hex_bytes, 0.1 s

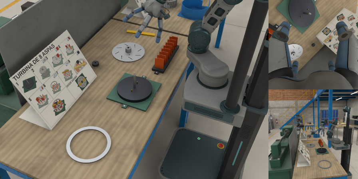R 31 763 1245, -49 86 -15, -84 -42 33, 160, tips 0 -93 158, 93 0 158, 0 93 158, -93 0 158. Base. Camera 1070, 0 68 73, 100 1 0

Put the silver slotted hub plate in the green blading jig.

8707B48F58F67CD636000800800800800800800800800800800800800800800800
